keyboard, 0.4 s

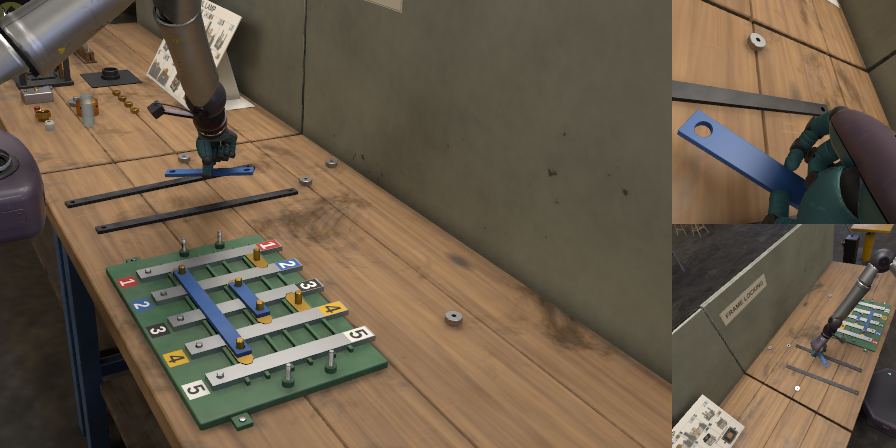R -237 639 1472, 0 100 0, 0 0 100, 10, tips 18 30 106, 18 65 107, 6 45 63, -10 43 56, -22 42 51. Base. Camera 702, 2 45 89, 100 -5 0

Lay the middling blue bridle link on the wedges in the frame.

> d40 r1 s83 e13 x10
